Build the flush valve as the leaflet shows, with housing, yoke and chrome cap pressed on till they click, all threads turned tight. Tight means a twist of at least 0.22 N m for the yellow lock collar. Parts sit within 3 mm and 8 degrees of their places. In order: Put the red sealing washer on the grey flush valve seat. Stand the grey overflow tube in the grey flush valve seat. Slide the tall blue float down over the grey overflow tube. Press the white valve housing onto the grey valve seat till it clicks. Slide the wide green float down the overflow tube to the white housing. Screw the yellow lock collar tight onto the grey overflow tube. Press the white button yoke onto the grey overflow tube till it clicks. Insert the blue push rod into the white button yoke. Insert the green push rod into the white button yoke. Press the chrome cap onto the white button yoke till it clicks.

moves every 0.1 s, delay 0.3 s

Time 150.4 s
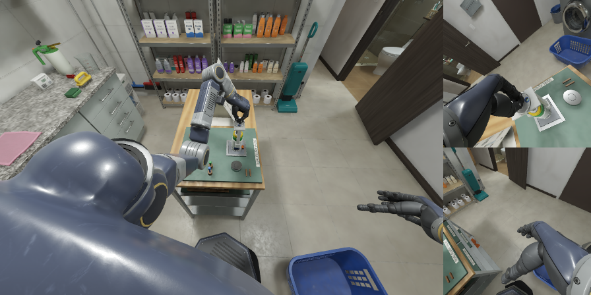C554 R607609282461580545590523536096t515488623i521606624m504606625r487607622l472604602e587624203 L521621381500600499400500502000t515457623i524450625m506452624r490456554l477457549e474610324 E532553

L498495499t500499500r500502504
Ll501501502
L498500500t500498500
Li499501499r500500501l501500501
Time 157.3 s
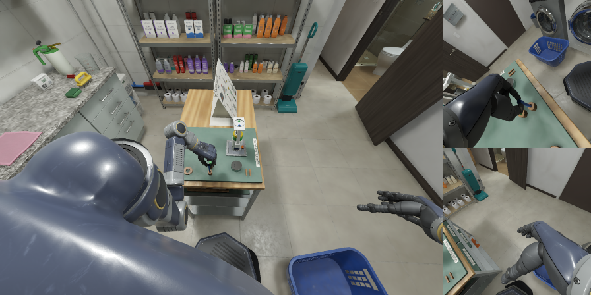C554 R607609282461580545590523536096t515488623i521606624m504606625r487607622l472604602e587624204 L484655341500600500401500514001t515465624i516442625m507456568r490460560l479461555e457635279 E532553

L519465520499501500500m500500497r500499499l500499498e484483546
L524466525e483477550
L526467527m500499499r499499499l500499499e483471551
L526467527e485466550
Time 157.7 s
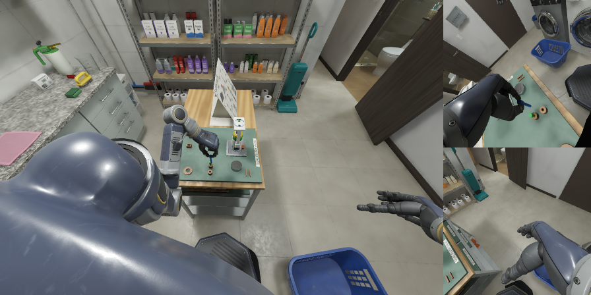C554 R607609282461580545590523536096t515488623i521606624m504606625r487607622l472604602e587624204 L489636346500600500401500514001t515465624i516442625m507456564r490459558l478460552e448629297 E532553

L526467526e488460548
L526467526501501499500r500498499e498460544
L526467527e512462540
L527467527e521463536
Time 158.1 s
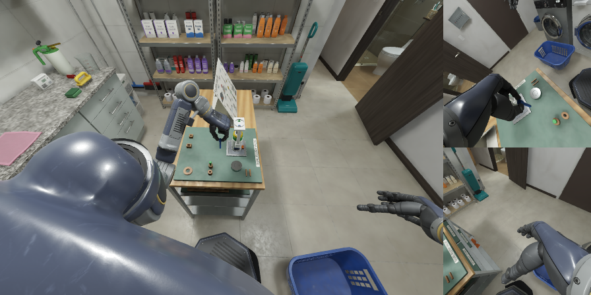C554 R607609282461580545590523536096t515488623i521606624m504606625r487607622l472604602e587624203 L501621357499600499401499515001t515465624i516441625m507455563r490459557l478459551e441615318 E532553

L525470526
L523475524
L517489518
L509507511
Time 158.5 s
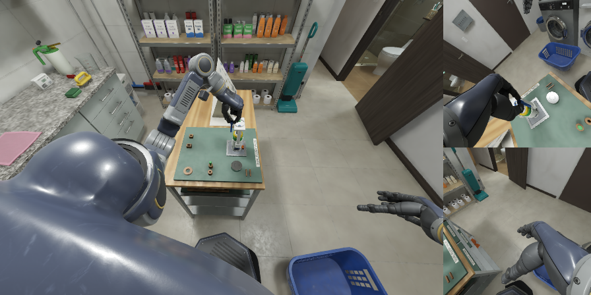C554 R607609282461580545590523536096t515488623i521606624m504606625r487607622l472604602e587624203 L514607369499600500401499516001t515465624i516441625m507455563r490457556l478459551e447599333 E532553

L503516505
L500515501
L498510499
hold
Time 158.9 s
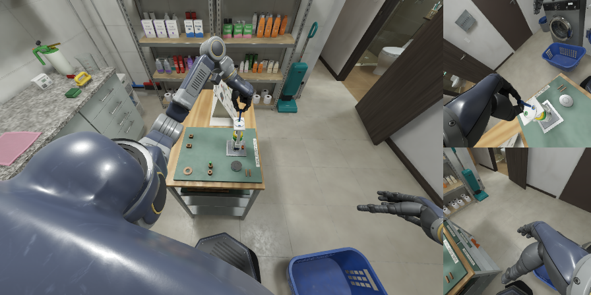C554 R607609282461580545590523536096t515488623i521606624m504606625r487607622l472604602e586624203 L521605377500600500401500516001t515465624i516441625m507455563r490457556l478459551e451595336 E532553

hold
hold
L499501499
L499502499
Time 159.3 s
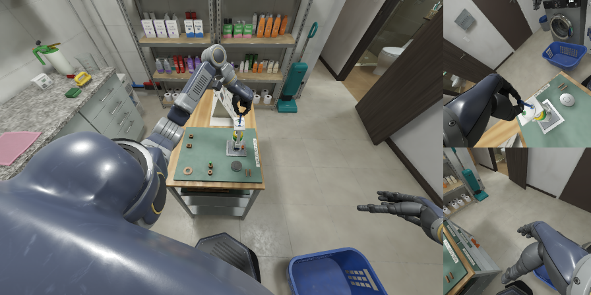C554 R607609282461580545590523536096t515488623i521606624m504606625r487607622l472604602e587624203 L521608377500600500401500516001t515465624i516441625m507455563r490457556l478459551e451597335 E532553

L498503499
L498504499
L498505499
L498505499
L498505500
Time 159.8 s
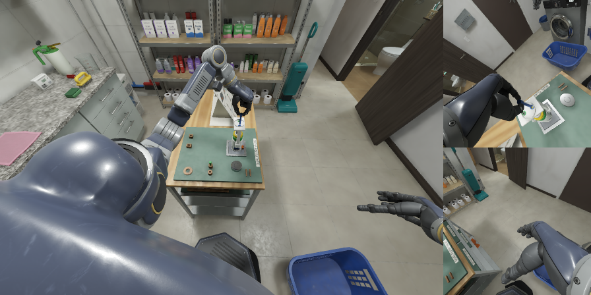C554 R607609282461580545590523536096t515488623i521606624m504606625r487607622l472604602e587624203 L521609377500600500401500516001t515465624i516441625m507455563r490457556l478459551e451597335 E532553

L498506500
L498506499
L498505499
L498505499
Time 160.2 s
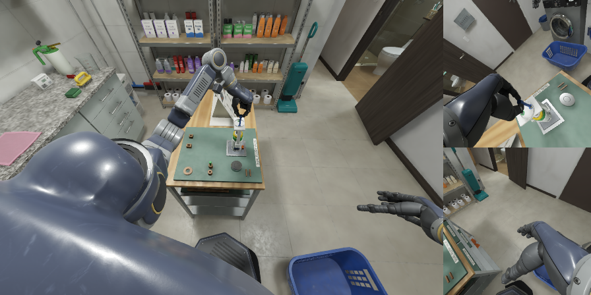C554 R607609282461580545590523536096t515488623i521606624m504606625r487607622l472604602e587624203 L521611377500600500401500516001t515465624i516441625m507455563r490457556l478459551e451598334 E532553

L499505499
L499505500
L498505500
L498505499
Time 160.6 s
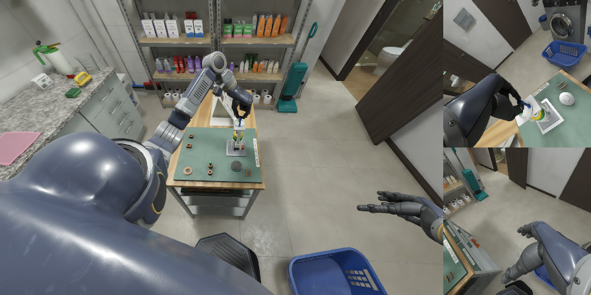C554 R607609282461580545590523536096t515488623i521606624m504606625r487607622l472604602e587624203 L521614377500600500401500516001t515465624i516441625m507455563r490457556l478459551e451600333 E532553

L498505499
L498505499
L498506499
L498506499
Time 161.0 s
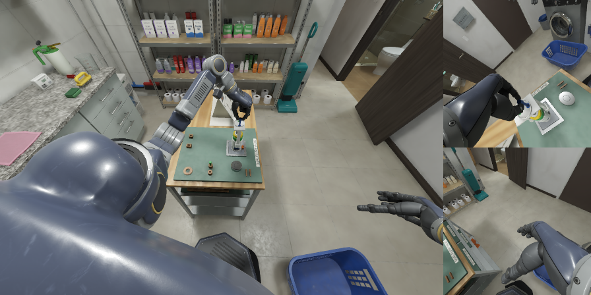C554 R607609282461580545590523536096t515488623i521606624m504606625r487607622l472604602e587624203 L521616377500600500401500516001t515465624i516441625m507455563r490457556l478459551e451601333 E532553

L498505500
L498505500
L499505499
L498505499
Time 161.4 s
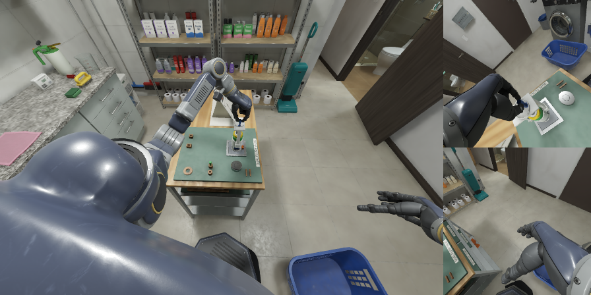C554 R607609282461580545590523536096t515488623i521606624m504606625r487607622l472604602e587624203 L521618377500600500401500516001t515465624i516441625m507455563r490457556l478459551e451602332 E532553

L498505499
L498506499
L498506499
L498505499
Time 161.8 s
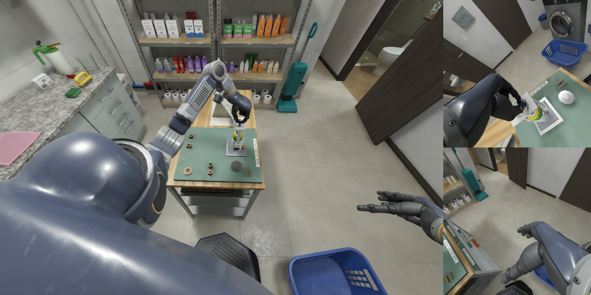C554 R607609282461580545590523536096t515488623i521606624m504606625r487607622l472604602e587624203 L521620377500600500401500516001t515465624i516441625m507455563r490457556l478459551e451603331 E532553

L499504500
L499503500
hold
hold
